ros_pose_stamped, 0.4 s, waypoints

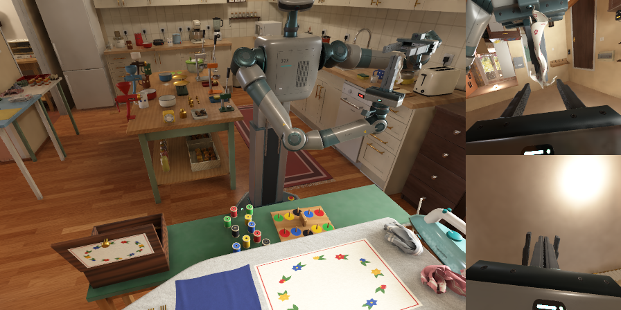R 471 218 1415, 0 0 100, 94 35 0, 2. L 469 219 1443, 35 -94 0, 94 35 0, 70. Base. Camera 1242 -607 1633, -82 21 -54, 27 96 -3
right_pose: {position: {x: 0.4706, y: 0.2180, z: 1.4152}, orientation: {x: -0.002, y: -0.002, z: -0.570, w: 0.821}}
right_gripper: {position: 0.0021}
left_pose: {position: {x: 0.4690, y: 0.2191, z: 1.4431}, orientation: {x: 0.404, y: 0.580, z: -0.403, w: 0.582}}
left_gripper: {position: 0.0702}
base: {forward: 0.0000, left: 0.0000, turn_left: 0.000}

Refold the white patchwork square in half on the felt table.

right_pose: {position: {x: 0.4700, y: 0.2202, z: 1.4161}, orientation: {x: -0.023, y: -0.033, z: -0.570, w: 0.821}}
right_gripper: {position: 0.0000}
left_pose: {position: {x: 0.4689, y: 0.2188, z: 1.4437}, orientation: {x: 0.403, y: 0.580, z: -0.404, w: 0.582}}
left_gripper: {position: 0.1146}
base: {forward: 0.0001, left: 0.0000, turn_left: 0.000}
